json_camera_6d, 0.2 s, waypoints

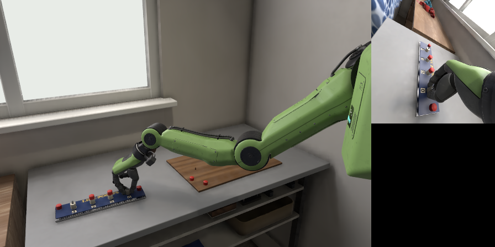R -193 217 891, 2 90 45, -100 -1 5, 8, tips 15 33 125, 24 56 126, 6 55 125, -10 41 61. Base. Camera 538, -1 -94 -34
{"arm": {"position": [-0.193, 0.217, 0.891], "rotation": [-0.052, 0.446, -0.894, -0.998, -0.008, 0.055], "gripper": 0.008, "thumb": [0.015, 0.033, 0.125], "index": [0.024, 0.056, 0.126], "middle": [0.006, 0.055, 0.125], "ring": [-0.010, 0.041, 0.061]}, "base": [0.000, 0.000, 0.000]}

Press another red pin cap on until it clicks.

{"arm": {"position": [-0.192, 0.217, 0.891], "rotation": [-0.055, 0.445, -0.894, -0.998, -0.009, 0.057], "gripper": 0.000, "thumb": [0.015, 0.037, 0.124], "index": [0.024, 0.053, 0.125], "middle": [0.006, 0.054, 0.125], "ring": [-0.010, 0.041, 0.061]}, "base": [0.000, 0.000, 0.000]}
